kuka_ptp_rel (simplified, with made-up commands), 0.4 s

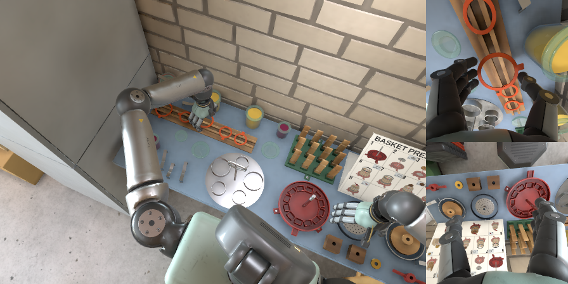R joints 143 63 -127 142 -80 23 73, 351 -291 267, -1 0 -100, 0 100 0, 126, tips 0 -75 145, 23 74 147, 0 74 147, -23 74 147. L joints 98 43 -122 80 -64 10 -76, 586 356 71, 0 0 -100, 92 -40 0, 75, tips 0 48 145, 23 -43 147, 0 -44 147, -23 -43 147. Torso joints 780. Base. Camera 8 40 1291, 37 18 -91, 41 -91 -1

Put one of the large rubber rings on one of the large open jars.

R: PTP_REL {A1 -0.10, A2 -0.12, A3 -0.02, A4 -0.18, A5 0.06, A6 -0.02, A7 -0.07}
L: PTP_REL {A1 5.62, A2 -1.45, A3 2.21, A4 -3.56, A5 -7.43, A6 4.68, A7 1.17}
L: GRIP(72.0)
L: SET_thumb({thumb_x 0.0, thumb_y -0.9, thumb_z 0.1})
